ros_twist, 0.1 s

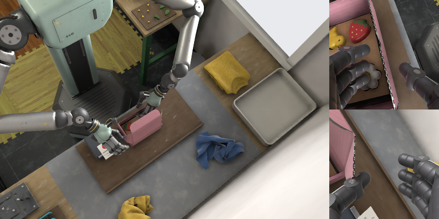R 563 -98 162, 75 40 -53, 66 -48 57, 36, tips 0 -27 145, 23 27 147, 0 27 147, -23 27 147. L 445 86 53, -3 -67 -74, -92 31 -25, 39, tips 0 29 145, 23 -27 147, 0 -27 147, -23 -27 147. Base. Camera 837 -249 1484, -21 29 -93, 60 79 11

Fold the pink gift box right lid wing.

right_twist: {linear: {x: -0.039, y: 0.054, z: 0.004}, angular: {x: 0.00, y: 0.00, z: 0.00}}
right_gripper: {position: 0.038}
right_thumb: {thumb_x: 0.000, thumb_y: 0.000, thumb_z: 0.000}
right_index: {index_x: 0.000, index_y: 0.000, index_z: 0.000}
right_middle: {middle_x: 0.000, middle_y: 0.000, middle_z: 0.000}
right_ring: {ring_x: 0.000, ring_y: 0.000, ring_z: 0.000}
left_twist: {linear: {x: -0.004, y: 0.007, z: -0.004}, angular: {x: 0.00, y: 0.00, z: 0.00}}
left_gripper: {position: 0.038}
left_thumb: {thumb_x: 0.000, thumb_y: 0.000, thumb_z: 0.000}
left_index: {index_x: 0.000, index_y: 0.000, index_z: 0.000}
left_middle: {middle_x: 0.000, middle_y: 0.000, middle_z: 0.000}
left_ring: {ring_x: 0.000, ring_y: 0.000, ring_z: 0.000}
cmd_vel: {linear: {x: 0.000, y: 0.000}, angular: {z: 0.00}}
